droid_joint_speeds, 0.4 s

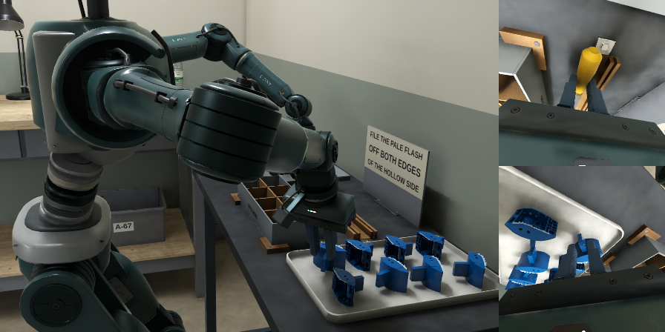R joints 95 75 -115 127 -106 56 -166, 380 -262 58, 23 21 -95, -66 75 1, 19. L joints 101 30 -130 85 -56 40 122, 519 117 34, 5 -38 -92, 100 -2 6, 18. Torso joints 391. Base. Camera 42 -955 451, 27 92 -30, 96 -28 1

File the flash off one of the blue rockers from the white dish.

[-0.07, -0.12, -0.14, -0.09, -0.18, -0.19, 0.12, 0.82, 0.01, 0.00, 0.00, 0.01, 0.00, 0.01, 0.00, 1.00, -0.004, 0.000, 0.000, 0.000]
